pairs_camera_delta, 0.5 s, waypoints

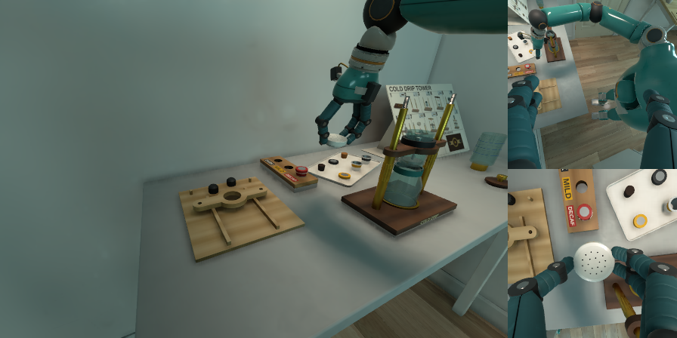R 186 -74 472, -10 75 65, 94 -15 32, 45, tips 0 -30 146, 12 31 147, -12 32 147. L -125 -367 16, 69 68 24, 9 25 -96, 126, tips 0 75 145, 12 -74 147, -12 -74 147. Base. Head -9 24. Camera 1052, 0 -91 -41

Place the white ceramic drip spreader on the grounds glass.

R: position x=+102 y=-60 z=-37 rotation rx=-3.8 ry=+23.6 rz=+9.9 grip=-15 thumb thumb_x=+0 thumb_y=+7 thumb_z=-1 index index_x=+0 index_y=-6 index_z=-1 middle middle_x=+0 middle_y=-4 middle_z=-1 | L: position x=+0 y=+0 z=+0 | base forward=+0 left=+0 turn_left=+0.0
